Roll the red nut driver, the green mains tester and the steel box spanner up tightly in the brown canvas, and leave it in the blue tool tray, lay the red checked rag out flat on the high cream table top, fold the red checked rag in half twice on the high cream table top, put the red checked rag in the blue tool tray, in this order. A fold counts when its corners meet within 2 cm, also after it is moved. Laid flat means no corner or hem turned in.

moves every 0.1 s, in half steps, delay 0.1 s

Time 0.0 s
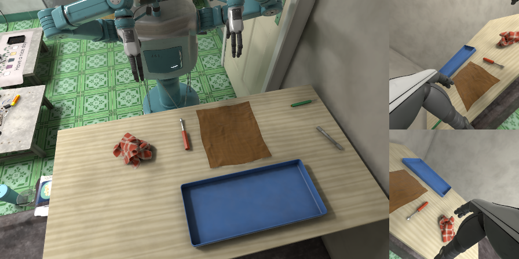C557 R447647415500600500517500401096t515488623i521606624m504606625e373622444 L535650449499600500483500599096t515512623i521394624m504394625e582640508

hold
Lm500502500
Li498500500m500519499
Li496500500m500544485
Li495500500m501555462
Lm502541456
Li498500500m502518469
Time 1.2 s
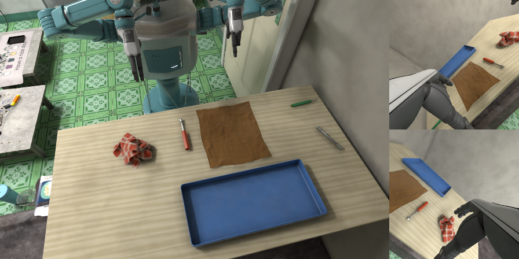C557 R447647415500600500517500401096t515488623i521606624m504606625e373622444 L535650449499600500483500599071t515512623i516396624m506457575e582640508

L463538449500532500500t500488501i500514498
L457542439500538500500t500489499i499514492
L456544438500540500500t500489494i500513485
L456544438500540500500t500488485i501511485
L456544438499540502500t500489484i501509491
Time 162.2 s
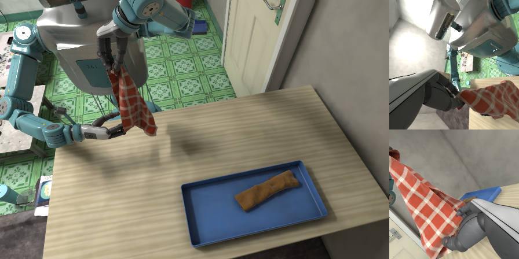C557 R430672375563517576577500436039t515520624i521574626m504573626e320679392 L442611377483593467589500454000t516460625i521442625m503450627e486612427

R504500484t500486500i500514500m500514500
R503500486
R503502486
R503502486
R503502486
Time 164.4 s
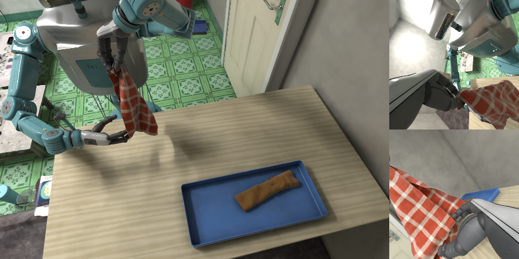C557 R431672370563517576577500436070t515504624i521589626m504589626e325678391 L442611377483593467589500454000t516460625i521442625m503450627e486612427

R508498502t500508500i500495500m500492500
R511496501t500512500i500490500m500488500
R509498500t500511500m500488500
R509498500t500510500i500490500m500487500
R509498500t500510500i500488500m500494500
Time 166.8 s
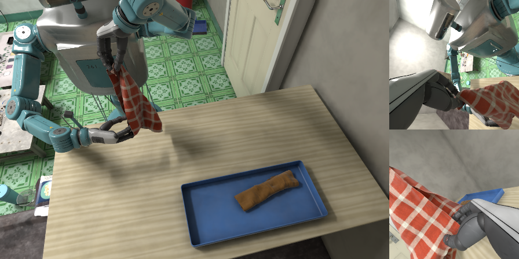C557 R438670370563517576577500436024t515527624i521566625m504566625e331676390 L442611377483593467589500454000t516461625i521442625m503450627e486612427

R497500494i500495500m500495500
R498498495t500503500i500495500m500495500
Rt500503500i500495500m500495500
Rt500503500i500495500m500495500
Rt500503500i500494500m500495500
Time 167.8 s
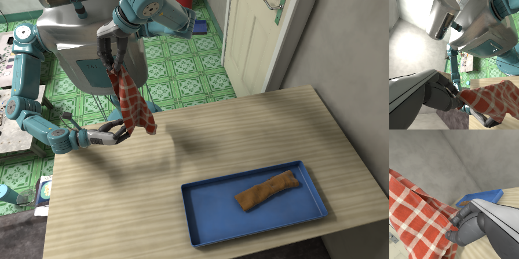C557 R437670369563517576577500436000t515535624i521550625m504551625e331676390 L442611377483593467589500454000t516460625i521442625m503450627e486612427

Rt500505500
Rt500506500
Rt500505499m500498499
Rt501511496i499493497m500496497
Rt502516494i499489495m501494496
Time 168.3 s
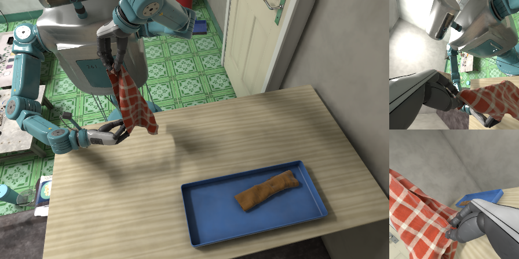C557 R437670369563517576577500436000t515536625i521550625m504548626e331676390 L442611377483593467589500454000t516460625i521442625m503450627e486612427

Rt502518494i498488495
hold
hold
hold
hold
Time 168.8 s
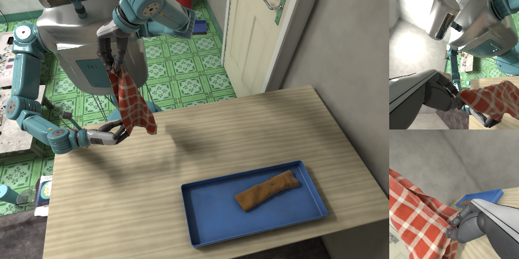C557 R437670369563517576577500436000t515537625i519549625m505547625e331676390 L442611377483593467589500454000t516460625i521442625m503450627e486612427

hold
hold
hold
hold
hold
hold
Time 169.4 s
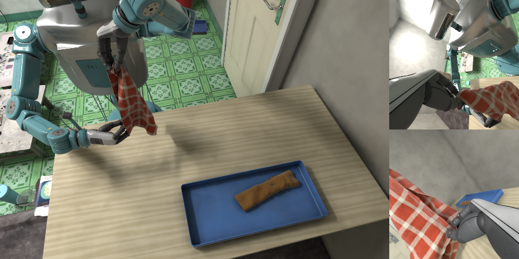C557 R437670369563517576577500436000t515537625i519549625m505547625e331676390 L442611377483593467589500454000t516460625i521442625m503450627e486612427

hold
hold
hold
R481484506493504510500e465472489 L503500506501490498500
R461468514484508518500 L508502511503482499500
R448456518477510522500 L511502517504476500500
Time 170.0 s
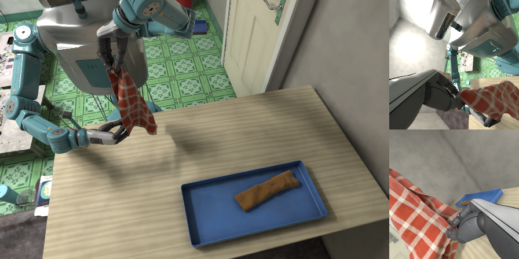C557 R436669369563520575577501436000t515537625i519549625m505547625e329674389 L442611378484593467590500456000t516461625i521442625m503450627e487612428

R447456520475510523500 L512502515504476500500
R447456520474510525500 L515502515505476498500
R449454520475510525500 L514502516505476498500e526496527
R451454520475510525500 L513506518505474498500
R453456521475510525500 L513510518505474498500
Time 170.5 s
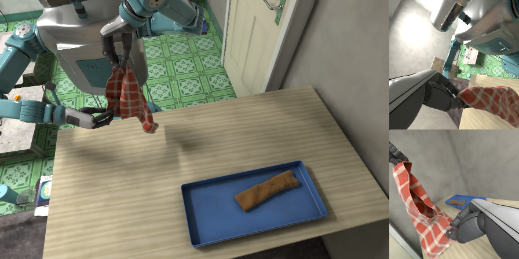C557 R422659374562549561570501428000t515537625i519549625m505547625e310655387 L446612382492594468597501476000t516461625i521442625m503450627e495613434

R458458521475510525500 L513514518505474498500
R460458520475510525500 L513516518503476499500
R467460519475510525500 L513516518502476501500
R473464517475510525500e492430516 L513518518499476502500
R477468517475512525500e495430518 L510522519497476501500
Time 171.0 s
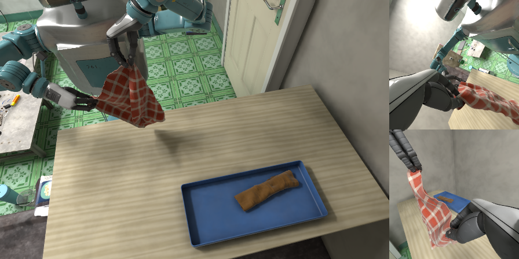C557 R411649378553573542562499422000t515537625i519549625m505547625e301636390 L449615387499596470600500499000t516461625i521442625m503450627e502615441

R480468517474512525500 L509524521497476501500
R482468518474512525500 L511526522498476504500
R484468517475512525500 L512528520498476504500t500489496
R484470517475512525500 L512532520497476501500
R486470518475510525500 L511532522497476501500t500487496i499504499
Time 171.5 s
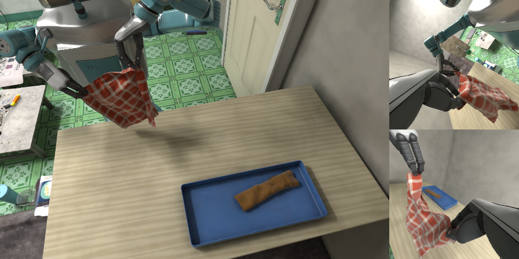C557 R405640382536592515553493416000t515537625i519549625m505547625e303616396 L453623392505595469597502523000t516460625i521442625m503450627e512621452

R486470518475512525500 L511532522497478501500t500486495i499505498m501507496e524514544
R488472519475512525500 L511532522497478501500t500485495i499506498
R487472516476510524500 L509530521497478501500t500487495i500505498
R488476514478510520500 L509526518498480504500t499491497i500502499m501506497
R494486508486506513500 L506516510499488502500t499489497i500503499m501507497
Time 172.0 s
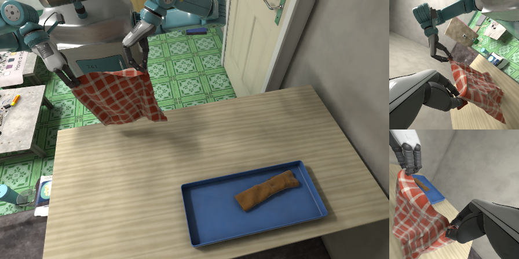C557 R401634385518598494547486413000t515537625i519549625m505547625e309605401 L455630397511594468591503540000t517459625i521442625m503449627e516624460

R498494504495502506500 Lt499491497i500503499m501506497
Li500503499
L498500499
hold
L500500500500498500500
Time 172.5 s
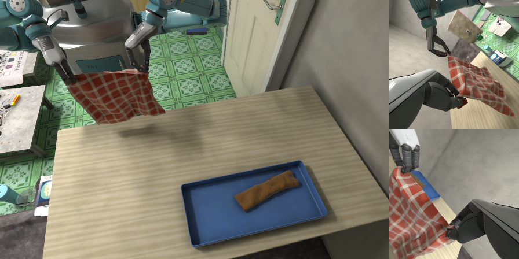C557 R400632386511599487546483413000t515537625i519549625m505547625e311601403 L456632399512594468589504545000t517459625i521441625m504449627e517625463

hold
L500500500500500500500
hold
hold
hold
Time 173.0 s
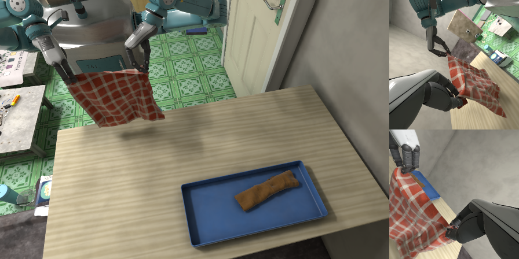C557 R400632386511599487546483413000t515537625i519549625m505547625e311601402 L456632399512594468589504546000t517459625i521441625m504449627e517625463

hold
hold
hold
hold
hold
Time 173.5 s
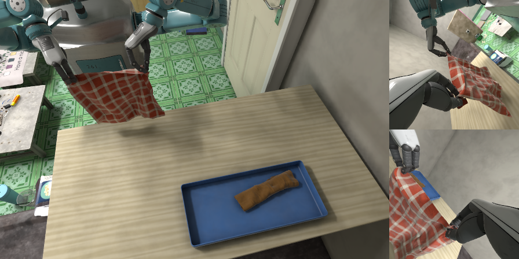C557 R400632386511599487546483413000t515537625i519549625m505547625e311601402 L456632399512594468589504546000t517459625i521441625m504449627e517625463

hold
hold
hold
hold
hold
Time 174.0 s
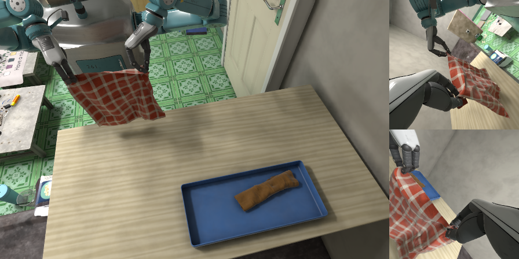C557 R400632386512599487546483413000t515537625i519549625m505547625e311601402 L456632399512594468589504546000t517459625i521441625m504449627e517625463

hold
hold
hold
hold
hold
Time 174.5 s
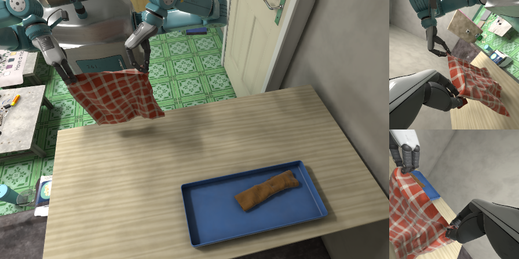C557 R400632386511599487546483413000t515537625i519549625m505547625e311601402 L456632399512594468589504546000t517459625i521441625m504449627e517625463

hold
hold
hold
hold
hold
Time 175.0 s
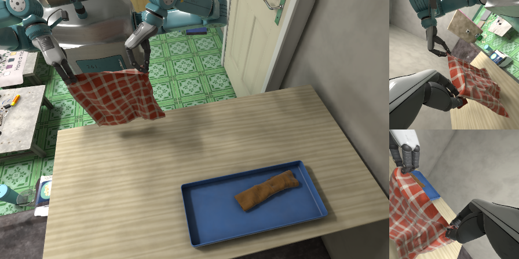C557 R400632386511599487546483413000t515537625i519549625m505547625e311601402 L456632399512594468589504546000t517459625i521441625m504449627e517625463

hold
hold
hold
hold
hold
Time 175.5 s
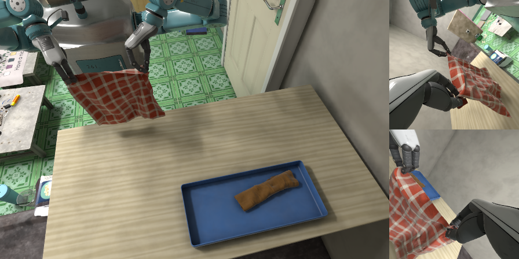C557 R400632386511599487546483413000t515537625i519549625m505547625e311601402 L456632399512594468589504546000t517459625i521441625m504449627e517625463

hold
hold
hold
hold
hold
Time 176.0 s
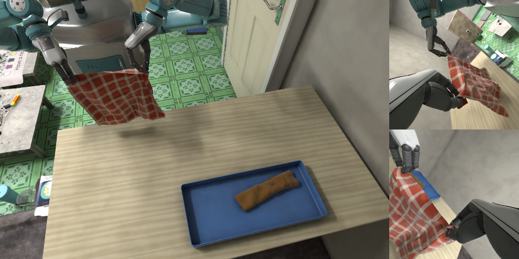C557 R400632386511599487546483413000t515537625i519549625m505547625e311601402 L456632399512594468589504546000t517459625i521441625m504449627e517625463

hold
hold
hold
hold
hold
hold
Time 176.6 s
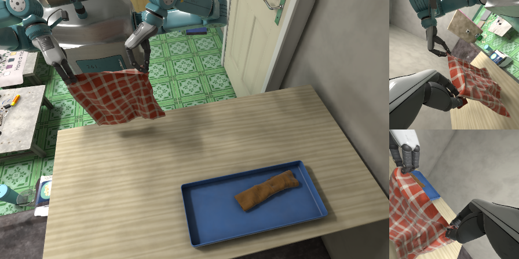C557 R400632386511599487546483413000t515537625i519549625m505547625e311601402 L456632399512594468589504546000t517459625i521441625m504449627e517625463

R495512518502500501500 L496510516502500501500
R494522533504500500500 L493522530504500500500
R493534535506502501500 L493534530504500500500
R495544522508502502500 L497544519504500502500
R499556497508504502500 L502556496504500502500
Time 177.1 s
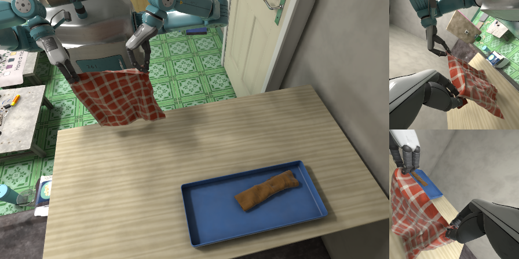C557 R399637392511599490545486412000t515537625i519549625m505547625e310601402 L455637404511595470589504546000t517459625i521441625m504449627e519627465

R505562473508506502500e508522481 L507562474
R509568462508508502500e511526479 L509566462
R511570458509508500500e515532476 L509570457502500501500
R511572454509508500500 L510574455
R511576449508506502500 L510574451502500501500
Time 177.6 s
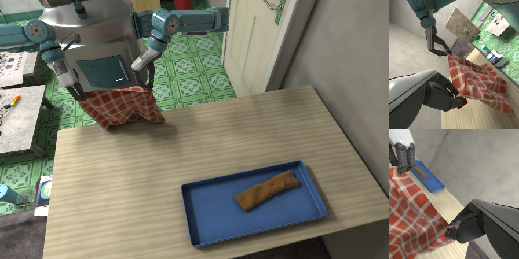C557 R400654384509600497540494409000t515537625i519549625m505547625e312608397 L457654396511596472589503546000t517459625i521441625m504449627e520634466

R512578447508506502500 L511576449504500500500e499514481
R513576446508508502500 L513576446
R513574441506508501500 L515574442502502501500t499490497i500504499m500507497
R515574438506506501500 L515574438502502501500t499488496i500505499
R516572431506506501500 L516572431502502501500t499487495i500506498m501508496
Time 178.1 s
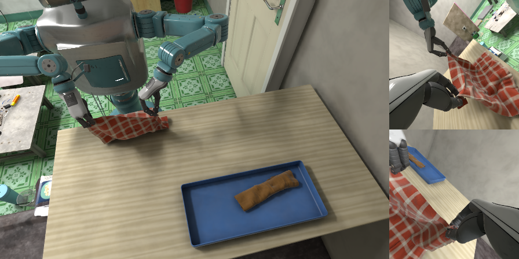C557 R403674370508600504534501406000t515537625i519549625m505547625e317619390 L460674382510596475589503545000t517459625i521441625m503449627e520639460

R516570427508506502500 L515570429503504499500t499486495i499507498
R516570427508506502500 L516568427503504499500t499485494i499507497m501508496
R517568425506508501500 L516566427502504501500t499485494i499508497m501508496
R517564425506508501500 L518564428500504500500
R516558427506506501500 L518558428500504500500e469522447
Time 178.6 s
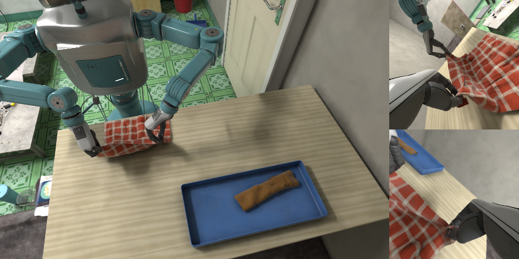C557 R408692352506599511528509405000t515537625i519549625m505547625e325632386 L464692364509597478591502542000t518457624i520442625m504451626e515645447

R516550431506506501500 L515550433e466518448
R514542435506506501500 L515542438502504501500
R514536435508506502500 L515538438
R514534435508504502500 L516536439501504498500
R512532443505504503500 L515532445501502498500
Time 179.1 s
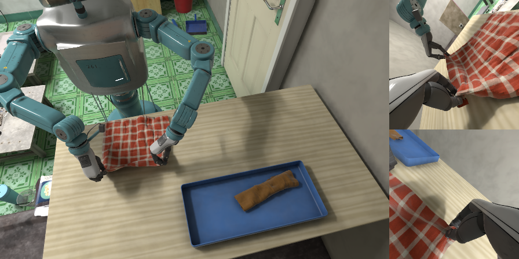C557 R411704334505598518523517404000t515537625i519549625m505547625e338642385 L468705346507597479592501539000t518457624i520442625m504451626e505652433

R508530455504504502500 L512530456
R506530467504502502500 L508528468500500500500
R503528477 L507528479t498488496i500506498
R500518487 L506518489t497492497i500504499m500505497
R501506494 L502506496t497494498i500503499m500505498
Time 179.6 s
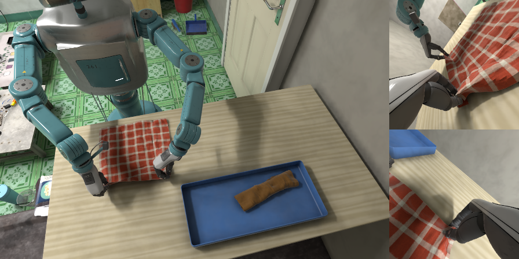C557 R413712325504597522522521405000t515537625i519549625m505547625e353651388 L471712337508598480592501538000t518457624i520441625m504451627e494657424

hold
hold
hold
hold
L503482499
L503468499
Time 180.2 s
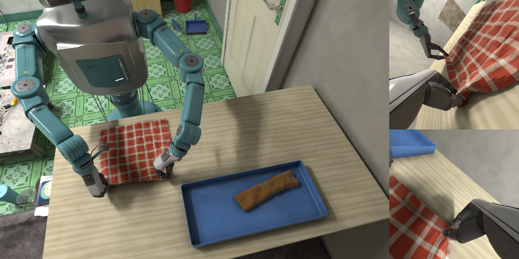C557 R413713325504598522522521405000t515537625i519549625m505547625e354651388 L471713337508598479592501538000t518457625i520441625m504451627e494657423

L503470499
L500484500
L496502503
L493516505
L488522510
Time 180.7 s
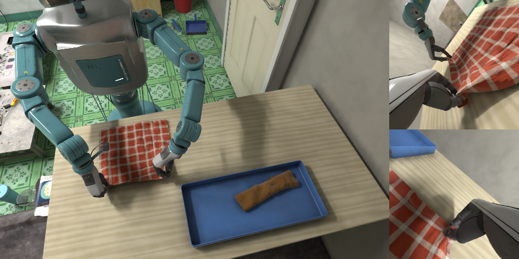C557 R413712325504598522522521405000t515537625i519549625m505547625e354651388 L471708337508598479592501538000t518457625i520441625m504451627e495655423

L485520510e511502510
L483518511
L484516510
L490512506
L496504503
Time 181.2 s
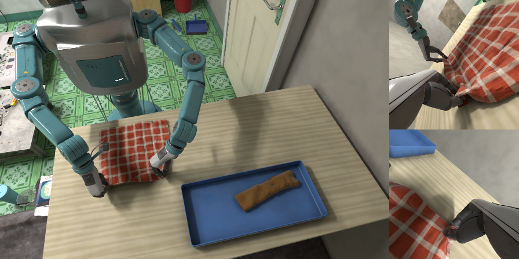C557 R413713325504598522522521405000t515537625i519549625m505547625e354651388 L467713340508598479592501538000t518457625i520441625m504451627e497657425

hold
hold
L509496496
L517494489
L521492486
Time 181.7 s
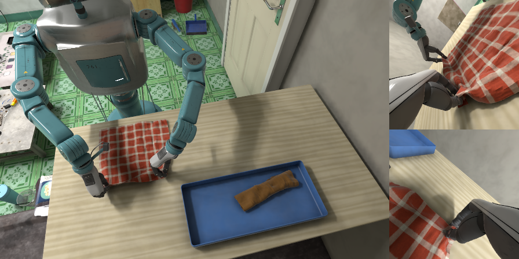C557 R413712325504598522522521405000t515537625i519549625m505547625e354651388 L468713339508598479592501538000t518457625i520441625m504451627e497657425

Rt502517494i501488495 L520492488m501504498
Rt501509496i501496498m499502499 L515494492t497500499i501499500m500497499
R499498497t500495499i502511501m499516501 L509496496t497512500i501492500m500488500
R500498496t499485500i501519501m499519501 L505498498t497521500i500488500m500479499
R501498494t500482501i501522500m500521501 L504498500t498520500i500489500m500483499
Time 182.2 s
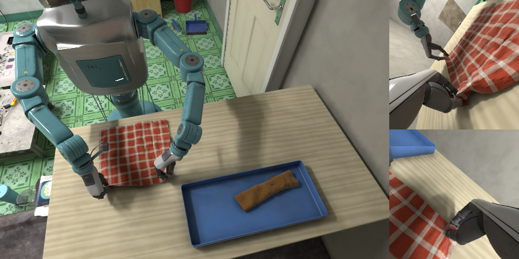C557 R413712324504598522522521405004t515536624i520554626m504556625e354651388 L471711337508598479592501538007t516462624i521437625m504444626e494657423

R502498496t500488500i500515499 L504500500m500488499
R502498496i500506499 L506500501m500494500
R500498496 L504498500
R500496496 L504496500
R501486494498500499500m500500499 L504488500
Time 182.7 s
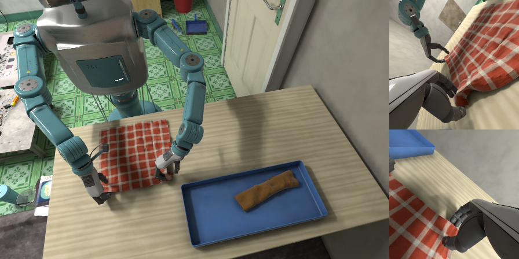C557 R413712323504598522522521405036t515521624i521572625m504572626e356652389 L473711337508598479592501538036t515479624i521428625m504428625e495657423

R499476493495500497500 L504478500
R497466492492500498500 L504468502
R497460489490502497500 L502462501
R498458490490500497500 L502460501
R498462490490500497500 L502462501
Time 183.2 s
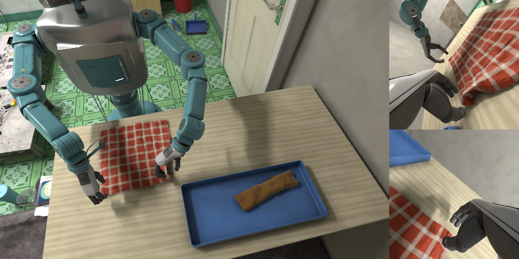C557 R413704321506599516521514403036t515521624i521572625m504572625e353648388 L474704337508597479592501538036t515479624i521428625m504428625e496654424

R498476495494500499500 L500476500
hold
hold
hold
L498512499494498511500
L494524499486496522500e522528523
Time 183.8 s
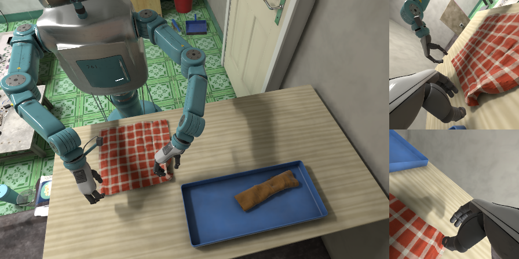C557 R413700319506599512522511403036t515521624i521572625m504572625e350645387 L474700337508598479592501538036t515479624i521428625m504428625e496651424

L494532499482494529500
L494532499481494531500
L494532499483494527500
L493530496488496523500
L491526495493498512500
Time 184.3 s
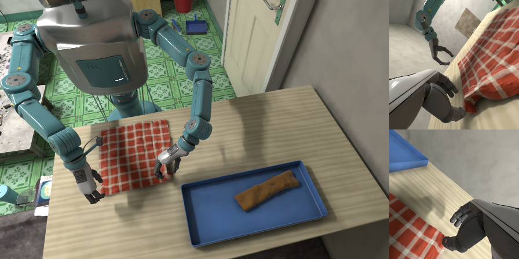C557 R413700320506599512522511403036t515521624i521572625m504572625e350645387 L471707337487593466587527541036t515479624i521428625m504428625e501662430

L488526496
L490524497
L493524496500500500500
L502514492
L511508488
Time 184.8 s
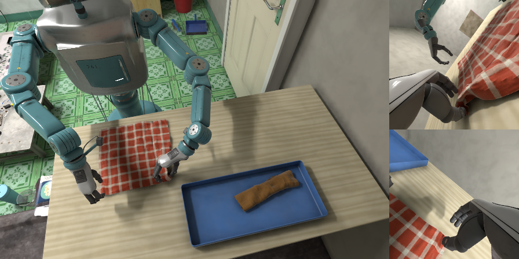C557 R413700320506599512522511403036t515521624i521572625m504572625e350645387 L469713335482591463585533541036t515479624i521428625m504428625e499667430

L519506485
L522506484t500503501
L524506485
L520502488t499505502
L513484498t499506502
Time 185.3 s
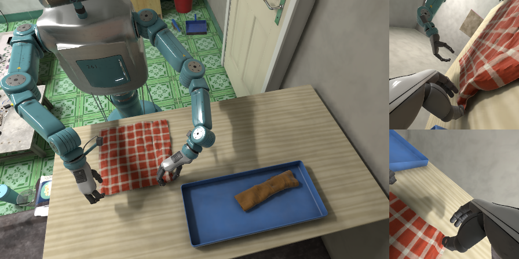C557 R413700320506599512522511403036t515521624i521572625m504572625e350645387 L473713332482591463585533541032t516475624i521428625m504428625e494667425

L507464508t499507501
L503446515t500502500e537474524
L501440519t500499499e538468527
L500444518
L501450516
